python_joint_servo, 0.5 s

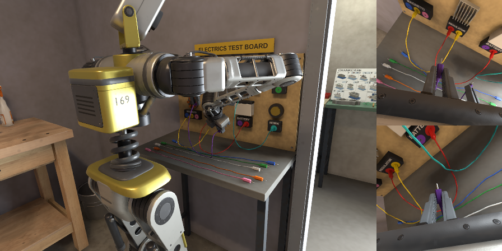R joints 91 34 -118 126 -152 67 -49, 434 -74 130, 64 18 -75, -18 -91 -37, 13. L joints 101 21 -98 117 -111 94 -68, 430 56 243, 49 16 -86, 28 -96 -1, 13. Torso joints 474. Base. Camera -417 -600 461, 73 62 -29, 63 -77 -5
right.servo_j([1.583, 0.602, -2.058, 2.204, -2.648, 1.163, -0.848])
right.gripper.move(0.013)
left.servo_j([1.770, 0.364, -1.712, 2.035, -1.934, 1.641, -1.191])
left.gripper.move(0.013)
torso.move(0.474)
base.move(0.000, 0.000, 0.000)

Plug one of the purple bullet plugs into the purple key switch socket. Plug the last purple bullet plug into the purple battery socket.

right.servo_j([1.635, 0.573, -2.103, 1.848, -2.499, 0.689, -1.131])
right.gripper.move(0.000)
left.servo_j([1.812, 0.169, -1.658, 1.612, -1.918, 1.491, -1.589])
left.gripper.move(0.000)
